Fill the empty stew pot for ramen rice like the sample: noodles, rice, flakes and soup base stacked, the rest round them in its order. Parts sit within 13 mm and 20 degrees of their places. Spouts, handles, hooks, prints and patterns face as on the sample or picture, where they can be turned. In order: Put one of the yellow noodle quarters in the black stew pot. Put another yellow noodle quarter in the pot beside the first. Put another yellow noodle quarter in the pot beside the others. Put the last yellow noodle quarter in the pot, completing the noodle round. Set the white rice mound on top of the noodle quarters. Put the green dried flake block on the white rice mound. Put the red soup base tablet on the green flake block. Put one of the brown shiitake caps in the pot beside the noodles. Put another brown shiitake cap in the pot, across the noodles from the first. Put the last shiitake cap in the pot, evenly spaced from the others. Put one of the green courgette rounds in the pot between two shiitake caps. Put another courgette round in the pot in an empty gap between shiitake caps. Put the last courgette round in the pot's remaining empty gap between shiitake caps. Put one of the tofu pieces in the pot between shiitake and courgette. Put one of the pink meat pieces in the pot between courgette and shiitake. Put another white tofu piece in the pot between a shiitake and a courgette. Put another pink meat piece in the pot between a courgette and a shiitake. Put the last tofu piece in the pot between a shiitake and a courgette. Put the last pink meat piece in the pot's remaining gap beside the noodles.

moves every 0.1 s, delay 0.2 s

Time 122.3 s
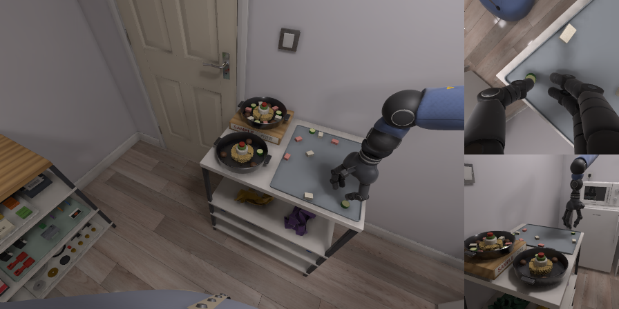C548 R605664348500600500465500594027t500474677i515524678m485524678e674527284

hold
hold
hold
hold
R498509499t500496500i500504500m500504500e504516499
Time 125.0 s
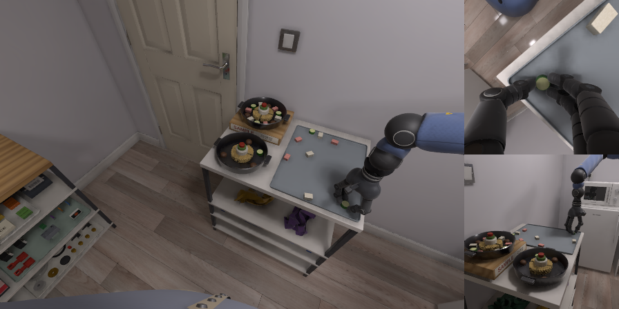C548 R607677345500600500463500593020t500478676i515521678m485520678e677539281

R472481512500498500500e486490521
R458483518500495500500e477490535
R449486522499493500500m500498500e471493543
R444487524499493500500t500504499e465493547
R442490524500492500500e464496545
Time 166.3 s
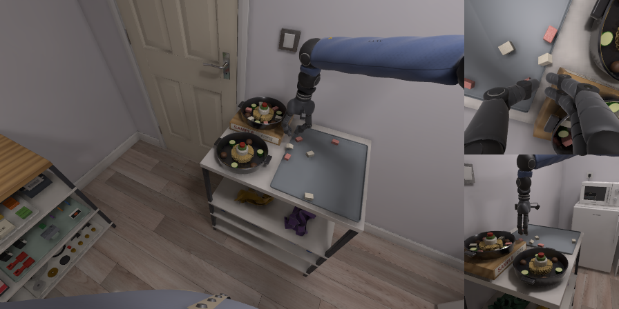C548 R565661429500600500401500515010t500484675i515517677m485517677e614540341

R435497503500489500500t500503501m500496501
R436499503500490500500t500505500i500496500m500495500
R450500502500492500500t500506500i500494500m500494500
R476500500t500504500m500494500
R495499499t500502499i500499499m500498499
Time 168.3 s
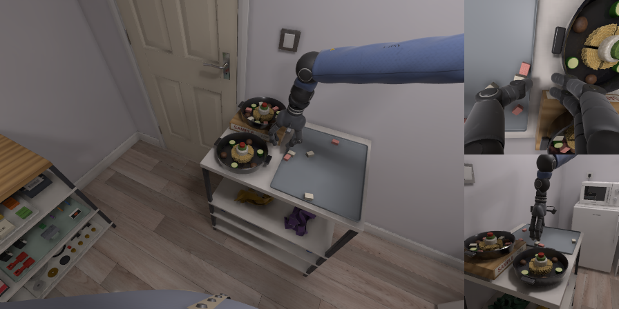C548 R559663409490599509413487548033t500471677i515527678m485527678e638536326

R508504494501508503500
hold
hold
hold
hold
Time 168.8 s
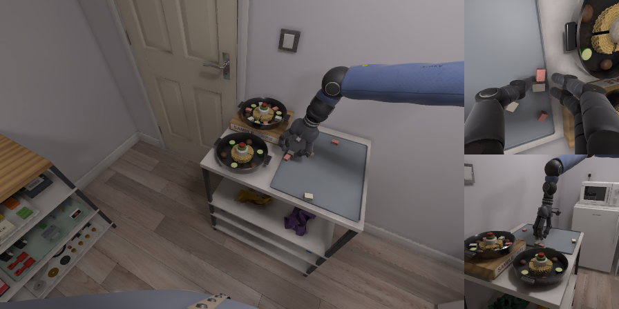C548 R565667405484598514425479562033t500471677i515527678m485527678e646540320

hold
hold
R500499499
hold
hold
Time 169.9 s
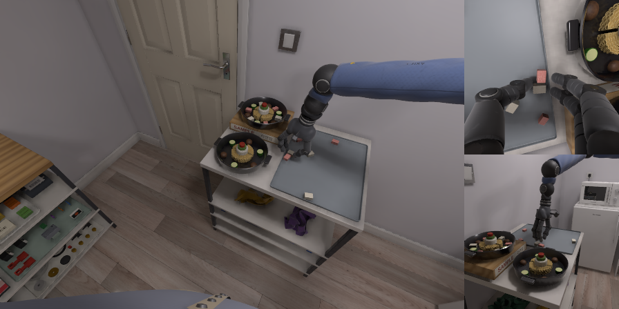C548 R563671406494600504424493564033t500471677i515527678m485527678e632542331

R500509498
R500505499500500499500
hold
hold
hold
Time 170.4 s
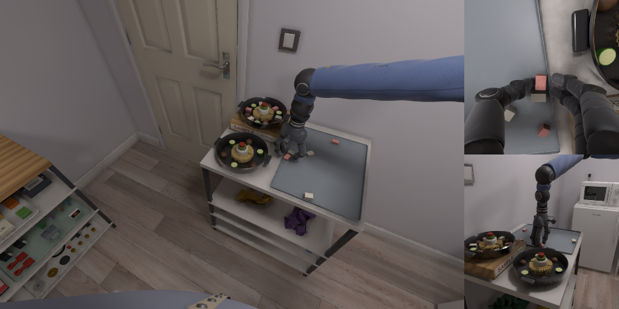C548 R562677406500600499424500565033t500471677i515527678m485527678e627544334

Rt500502500i500498500m500497500
Rt500505500i500495500m500494500
hold
Rt500505500i500495500m500494500
Rt500505500i500495500m500494500
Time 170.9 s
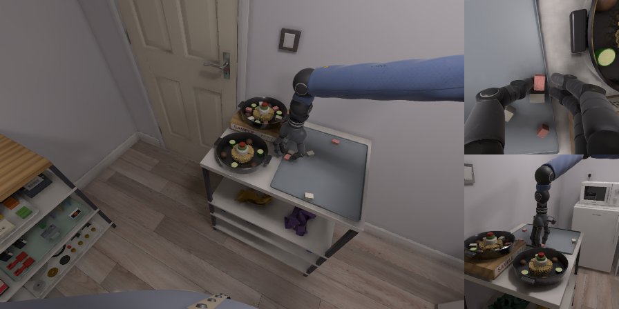C548 R562677406500600499424500565027t500474677i515525678m485524678e628544334

Rt500505500i500495500m500498499
Rt500499500i500495500m500499499
Rt500499500i500495500
Rt500501499i500500499
Rt500506499i500499500m500496499
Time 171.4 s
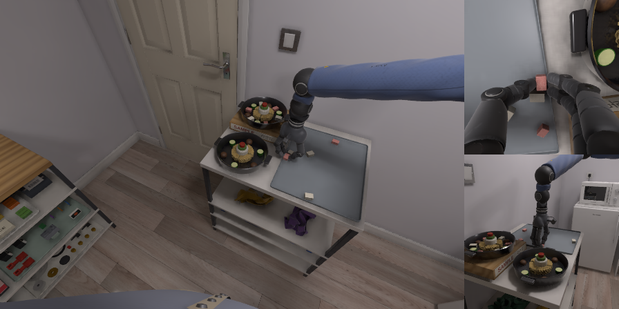C548 R562677406500600499424500565020t500478677i515518678m485522679e628544334

R499498499t500507498i500498499m500495498
R498491499
R496482499i500496498m500494498
R485473495500497500500
R470470490500493500500i500498500e489482505
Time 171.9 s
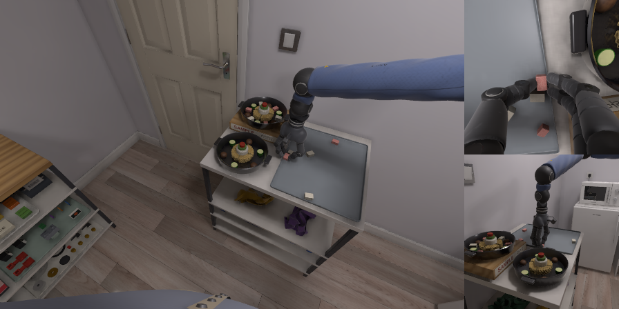C548 R562675406500600499424500565015t500481676i515517678m485520678e628542333

R454474485500487500500t500498501i500502501m500501501e480483510
R444479483500483500500t500501502i500498502m500498502e472485514
R438487480500481500500i500497501m500498501e467490516
R437490480500481500500t500504500i500496500m500496500
R442496481499481500500t500505500i500494500m500495500
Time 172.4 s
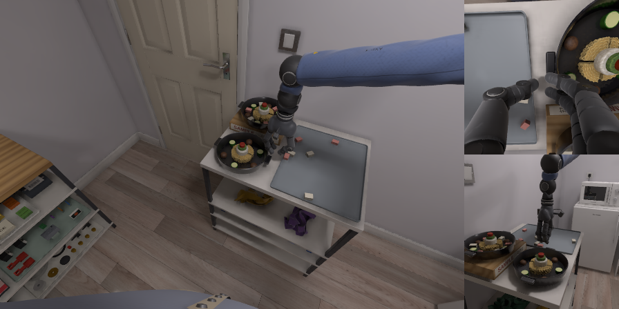C548 R541663400500600500412500548010t500483676i515515678m485517678e617534339

R457499486499485500500t500505500i500495500m500495500
R479501492500492500500t500505500i500495500m500495500
Rm500495500
Rt500502499i500498499m500498499
R500499500t500505498i500496498m500496498
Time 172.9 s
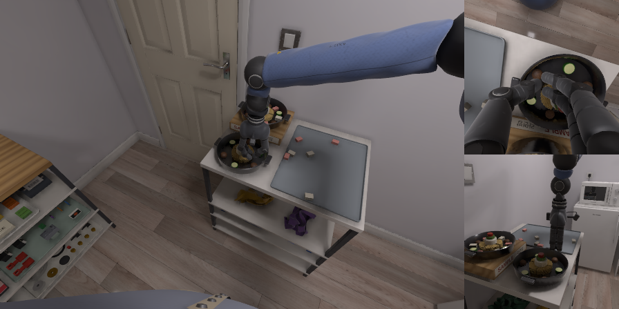C548 R521661393500600500403500525000t500490677i515507678m485510678e607533343

hold
R500499500500498500500t500503499i500497499m500498499
R507498501500491500500t500496500i500504500m500504500
R515498504500484500500t500486501i500513501m500513501
R524498507500475500500t500482501i500515500m500517501
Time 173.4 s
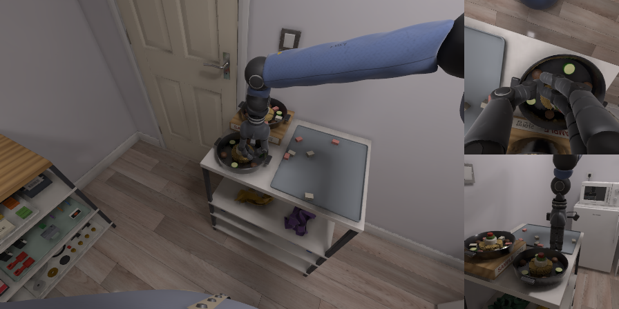C548 R521661393500600500402500522000t500493676i515506677m485507677e608532343

R532499510500469499500i500515501e513486492
R541501513500466499500i500509500e514485491
R546504514500466500500t500497500e519489489
R548506514500466500500
R550507515500465500500
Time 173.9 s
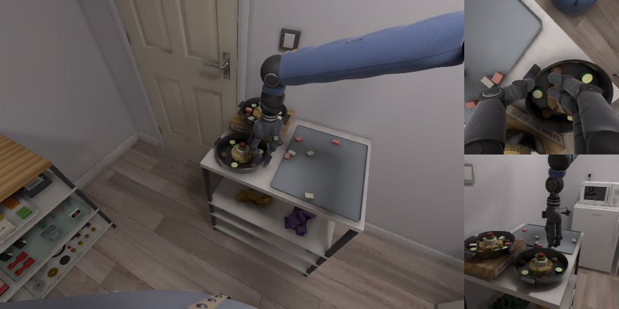C548 R538662399500600500404500471027t500475677i515524678m485524678e615525338

R548507515500465499500
R546506515501466499500
R539505512501466499500e513501493
R533504509501468500500e513506494
R524502506500474500500e509506496
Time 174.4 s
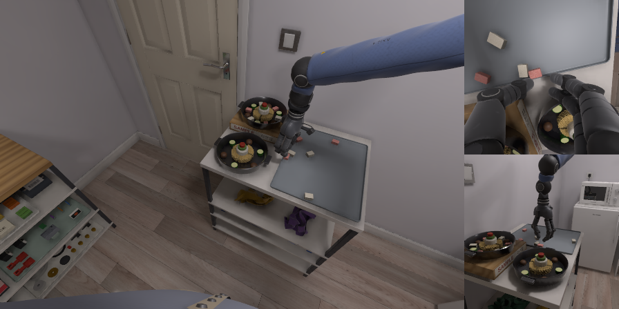C548 R564666407500600500440500420028t500474677i515525678m485525678e623522333

R516500505500482499500e506507498
R507499502500491499500
hold
hold
hold
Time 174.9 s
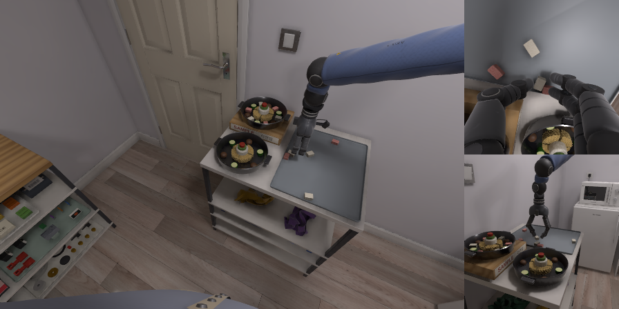C548 R573668409500600499471499404029t500474677i515525678m485525678e626524332

hold
hold
R497499500
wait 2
R499498499
hold
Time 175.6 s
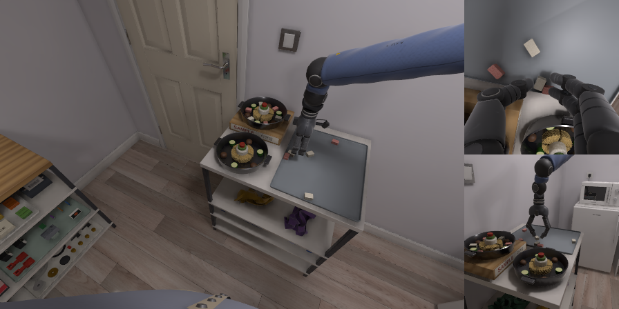C548 R573668409500600500470500404029t500474677i515525678m485525678e626524332

R499501499
R499510499
R499517500
R499518500
R499515499
R499511499
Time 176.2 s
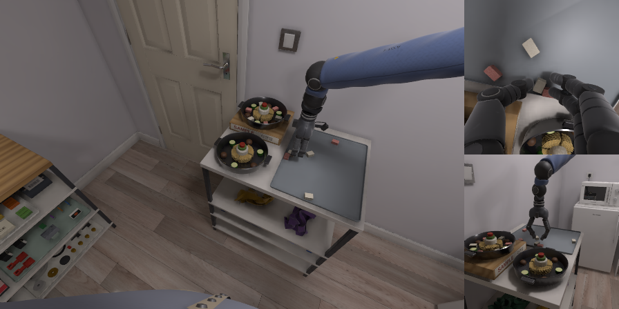C548 R573673410500600499470499405029t500474677i515525678m485525678e625528333

R499507499
hold
hold
hold
Rt500505500i500496500m500495500
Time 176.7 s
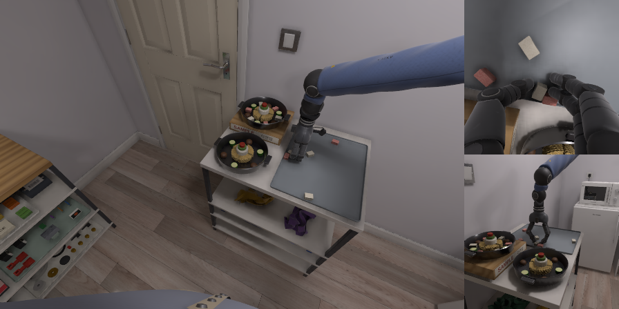C548 R573678409500600500470500404029t500474677i515525678m485525678e625531334

hold
Rt500505500i500496500
Rt500505500i500495500m500495500
Rt500505500
Rt500501500i500495500m500500501
Ri500495500m500501500
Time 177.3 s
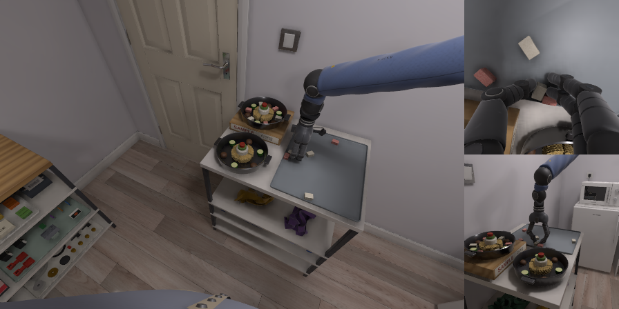C548 R573678409500600500470500404017t500480677i515519678m485519678e625531334

Ri500495500
Ri500495500
Ri500495500
Ri500495500
Ri500495500
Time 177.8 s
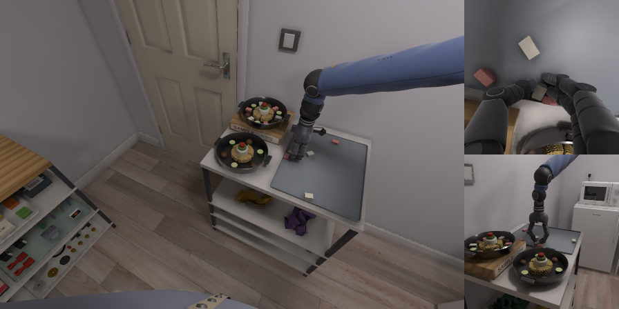C548 R573678409500600500470500404013t500480677i515512678m485520678e625531334

Rt500504499i500499499m500497499
Ri500500499m500496499
R500499499t500505499i500500499m500495499
R502499497
R505498495e511510495
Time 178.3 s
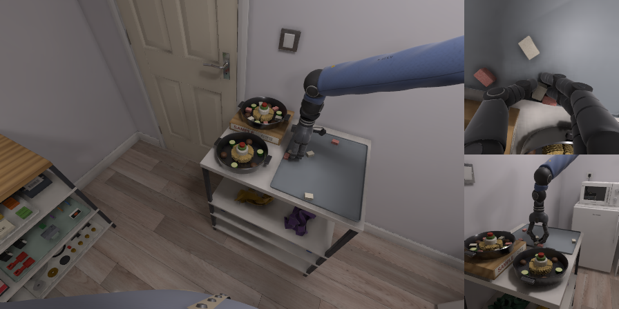C548 R573678409500600500470500404009t500482677i515508677m485520678e625531334

R510498493i500499500e517515492
R513499491m500495499
R511499492
R508499493
hold
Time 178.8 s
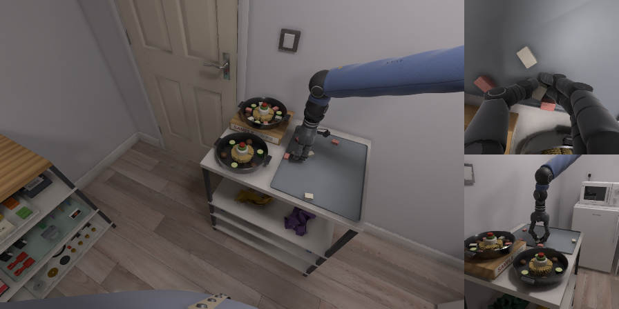C548 R578678406500600500470500404008t500483677i515507677m485519679e632534330

hold
hold
Rt500503499i500499500
Rt500502499m500498499
Rt500499500i500501500m500501500
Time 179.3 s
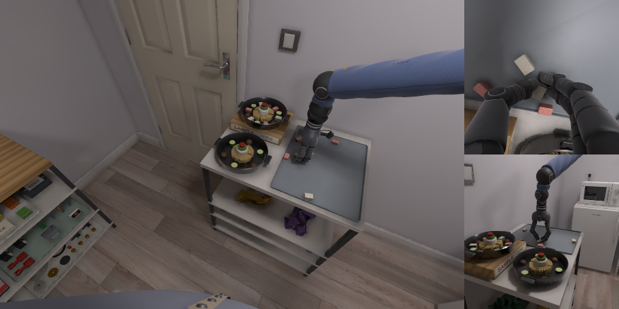C548 R580678405500600500470500404007t500483677i515507677m485519679e633534329

Rt500498500i500503500m500502500
Rt500497500i500504500m500503500
Rt500496500i500505500m500504500
Rt500491500i500515501m500509500
Rt500491500i500517501
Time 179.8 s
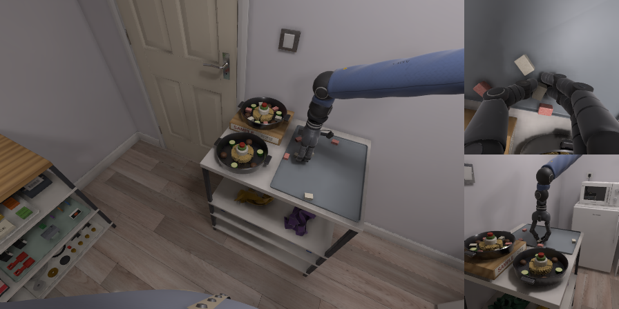C548 R580678405500600500470500404012t500480677i515509677m485521679e633534329

R499498499m500504500
hold
Rm500499499
R499495500
R499490500i500501500
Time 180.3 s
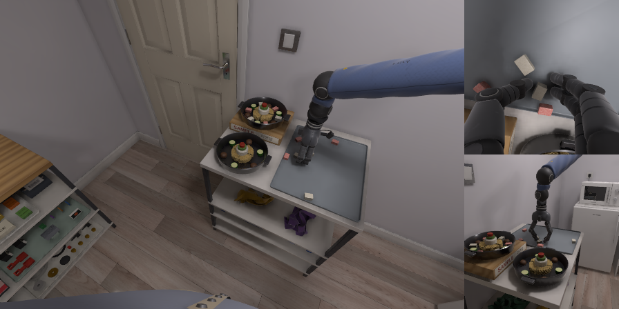C548 R580678405500600500470500404034t500471677i515527678m485529679e633534329

R499486499
R499484499500501500500
R496486501500508500500
R491490503500518500500
R488496504500524500500
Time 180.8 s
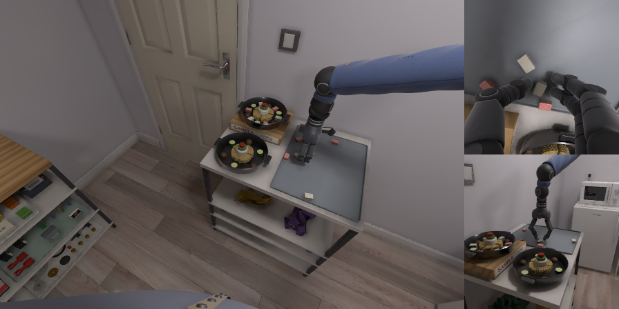C548 R580672405500600500469500405034t500471677i515528678m485527678e634531328

R488500505500525500500
R492501504500518500500e493509506
Re496503503
hold
R498498499
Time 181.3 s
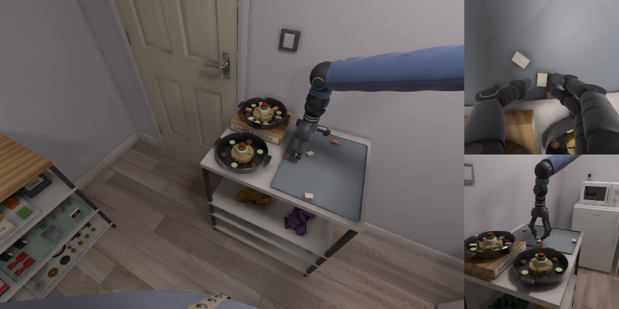C548 R575671408500600500437500422034t500471677i515528678m485527678e632534330

hold
hold
R499505499
R499510499
R499512499500499500500
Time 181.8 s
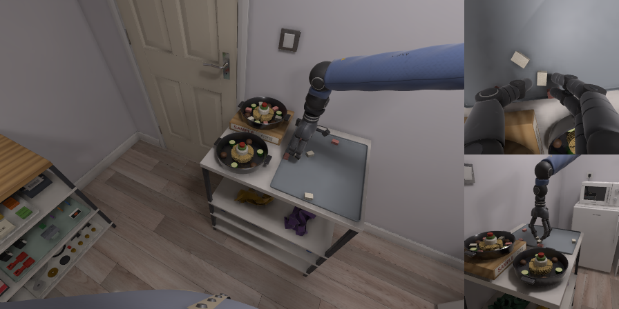C548 R575671408500600500437500422034t500471677i515528678m485527678e632534330

R499510499
R499507499
R499504499
R499502499
hold
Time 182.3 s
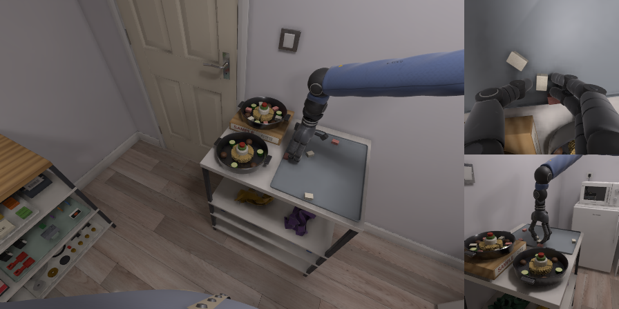C548 R575677408500600500438500422034t500471677i515528678m485527678e632538331

hold
hold
Rt500505500i500495500m500496500
hold
Rt500505500i500495500m500496500
Rt500505500i500495500m500496500
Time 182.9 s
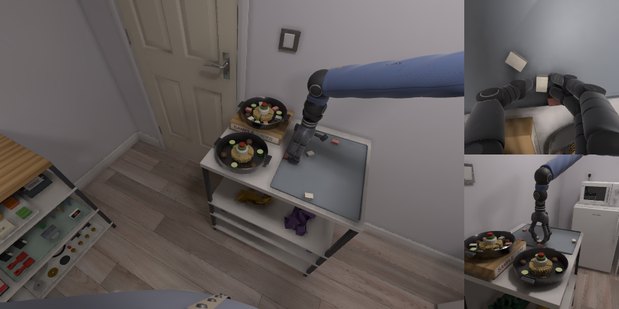C548 R575678408500600500438500422028t500474677i515524678m485525678e632538331

Rt500505500i500495500m500496500
Rt500505500i500495500m500496500
Rt500500499i500499500m500496500
Rt500503499i500498499m500499500
Rt500505498i500497498m500498499
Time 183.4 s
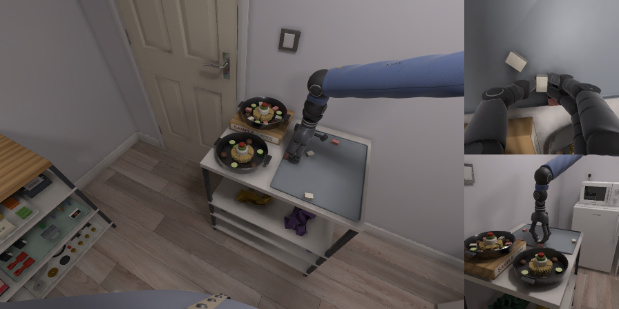C548 R575678408500600500438500422019t500479677i515520679m485521678e632538331

Ri500497499m500499499
R498494499m500498499
R497487499
R489480498
R475477496i500497499
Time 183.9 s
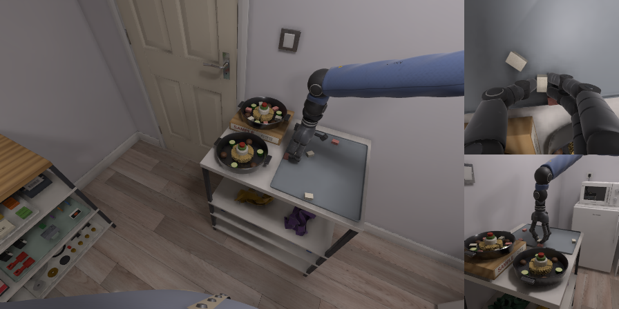C548 R575676407500600500438500422017t500480676i515520678m485521678e632537330

R461477495
R450480493e475491514
R444483492
R442486492
R445491492
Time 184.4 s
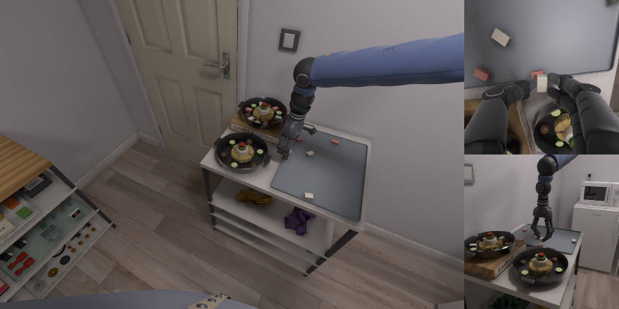C548 R554665405500600500438500422017t500481676i515519678m485521678e623531335

R451495493
R461499495e475502512
R471502496e481503509
R482502497
R493501498
